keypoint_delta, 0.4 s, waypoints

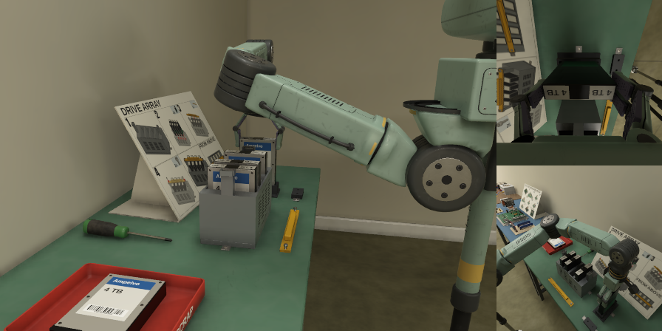R 30 245 1103, 0 100 0, 98 0 -20, 101. Base. Camera 385, 0 27 96, 100 -1 0

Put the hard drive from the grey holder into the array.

R494377469510500498491501502 B500500500
